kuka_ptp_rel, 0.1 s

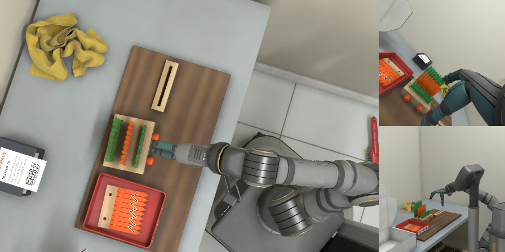R joints -68 -40 -29 98 -30 60 10, 383 83 171, 32 15 -94, 85 40 35, 81, tips 13 -10 103, 18 89 104, 3 89 105. Torso joints 179. Camera 334 93 1268, 6 -7 -100, -76 -65 0

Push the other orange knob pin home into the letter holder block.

END
